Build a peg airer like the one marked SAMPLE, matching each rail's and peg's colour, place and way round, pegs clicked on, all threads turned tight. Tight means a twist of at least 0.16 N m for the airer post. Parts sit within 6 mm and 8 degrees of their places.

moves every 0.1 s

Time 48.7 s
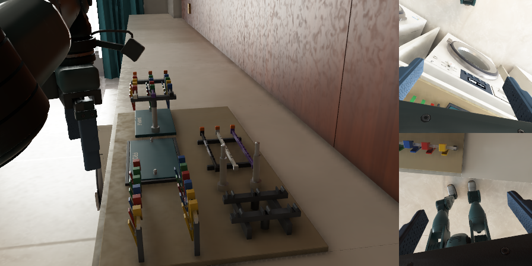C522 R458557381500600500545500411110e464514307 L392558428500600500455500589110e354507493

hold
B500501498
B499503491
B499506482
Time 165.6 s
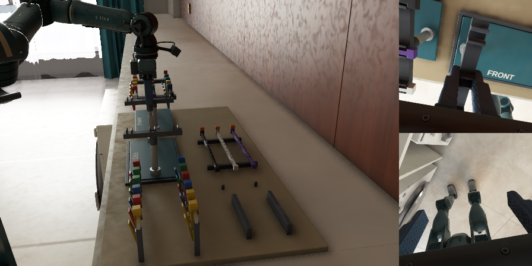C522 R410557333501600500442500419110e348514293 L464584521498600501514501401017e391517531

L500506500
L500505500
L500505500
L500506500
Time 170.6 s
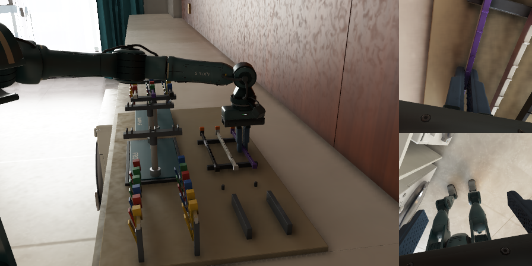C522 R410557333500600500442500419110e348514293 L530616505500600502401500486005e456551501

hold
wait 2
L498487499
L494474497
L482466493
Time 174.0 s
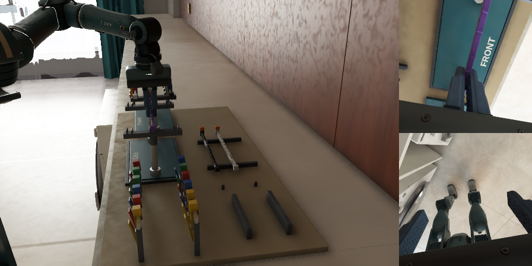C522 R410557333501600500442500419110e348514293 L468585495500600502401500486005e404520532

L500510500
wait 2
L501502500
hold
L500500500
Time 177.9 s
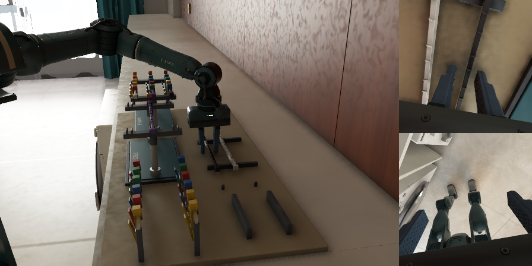C522 R410557333500600500442500419110e348514293 L506615501499600502401500486027e438536520

L500505500
L500502500
hold
L500500500500500500473
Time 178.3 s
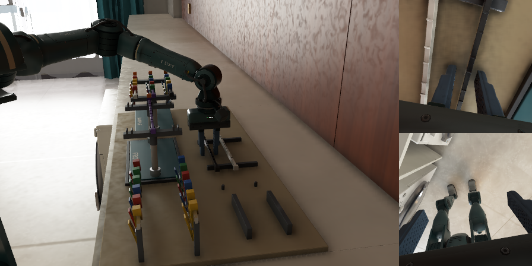C522 R410557333501600500442500419110e348514293 L506616501500600502401500486027e438536520

hold
hold
hold
hold
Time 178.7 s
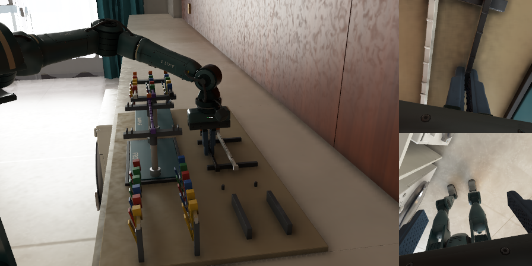C522 R410557333500600500442500419110e348514293 L506616501499600502401500486005e438536520

hold
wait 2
L498487499
L496474497
L489462491
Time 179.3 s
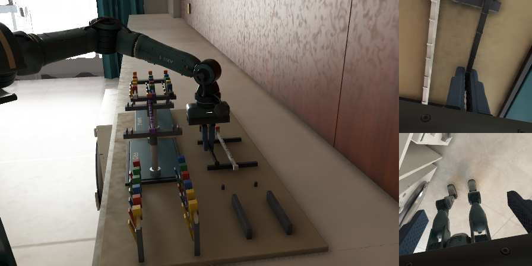C522 R410557333500600500442500419110e348514293 L505610501500600502401500486005e436534521

L482456483
L477454479e484491509
L476455477
L475456477
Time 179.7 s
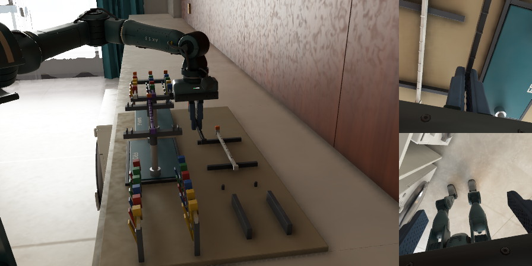C522 R410557333500600500442500419110e348514293 L496591492500600502401501486005e429530525

L475457477
L477461479
L480468482500501501500
L485484486
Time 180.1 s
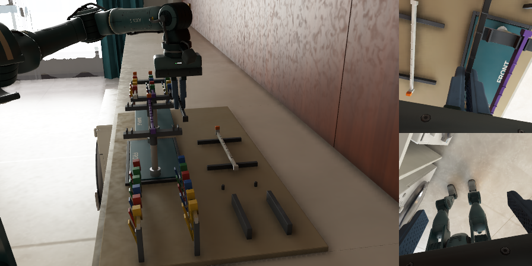C522 R410557333500600500442500419110e348514293 L487574483500600502401501486005e426528526

L490499489
L494508493
L497511497
L500508500
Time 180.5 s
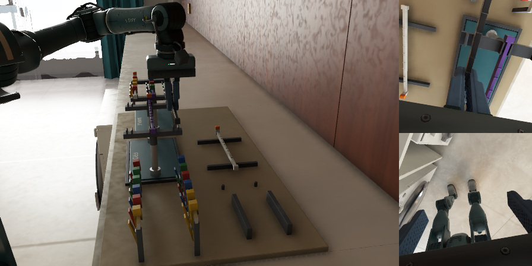C522 R410557333500600500442500419110e348514293 L484576480500600502401500486005e426528526

hold
hold
L500500500
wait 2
L499502513
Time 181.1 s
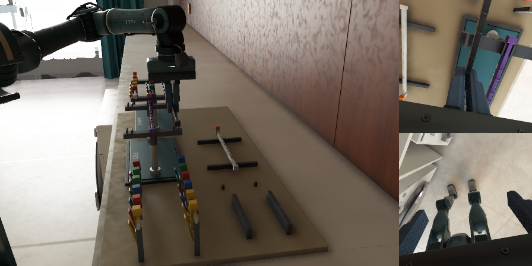C522 R410557333500600500442500419110e348514293 L484577480500600502401500487005e426528526

L497504527500499500500
L496506536e477493508
L496507537
L497510526500500499500
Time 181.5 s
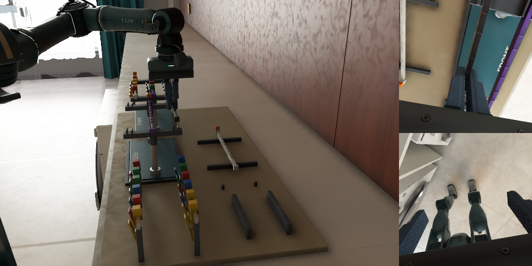C522 R410557333501600500442500419110e348514293 L482579494499600502401500486005e417524529

L499514512
L500514503
L500513501
L500511500
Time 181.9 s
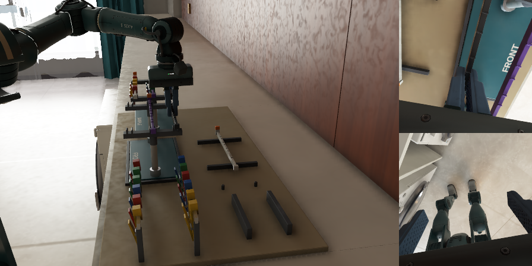C522 R410557333500600500442500419110e347514293 L482586497500600502401500486005e415523530

L500509500
L501506499
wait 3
L501500500
hold
hold
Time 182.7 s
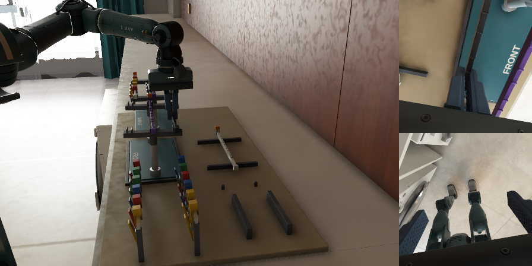C522 R410557333501600500442500419110e348514293 L482587497500600502401500486005e415524530

hold
L500500500
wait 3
L500500500500500500523
hold
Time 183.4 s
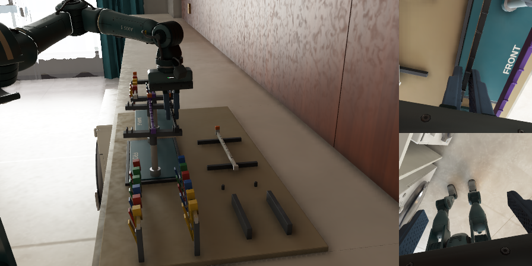C522 R410557333500600500442500419110e348514293 L482587497500600502401500486015e415523530

hold
hold
hold
hold
L501490500
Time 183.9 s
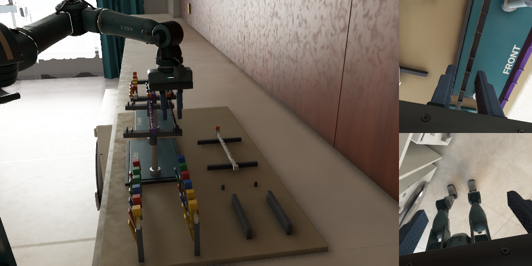C522 R410557333500600500442500419110e348514293 L482587497500600502401500486028e415523530

L503479500
L510474501
L518478503
L530495505500500501500
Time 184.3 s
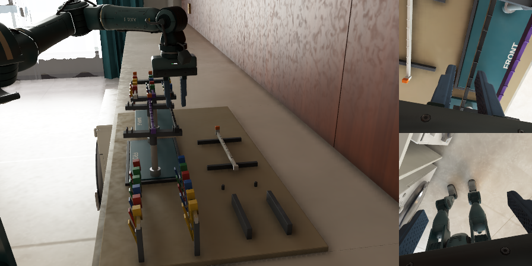C522 R410557333501600500442500419110e348514293 L486578497500600502401501486028e418524529

L540513507
L544525507
L544530507
L542532506
